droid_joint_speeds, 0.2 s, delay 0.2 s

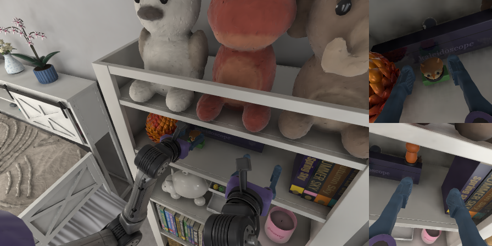R joints 57 8 -32 132 -9 -112 30, 504 -150 145, 98 -6 -21, -7 -100 0, 58. L joints 46 -10 -22 112 -14 -92 14, 603 90 78, 94 -5 -35, -6 -100 -1, 55. Torso joints 323. Camera 138 -162 568, 67 39 -64, 46 -89 -7

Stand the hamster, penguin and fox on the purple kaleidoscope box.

[0.00, 0.00, 0.00, 0.00, 0.00, 0.00, 0.00, 0.42, -0.01, 0.01, 0.03, -0.25, 0.00, 0.23, 0.06, 0.45, 0.000]
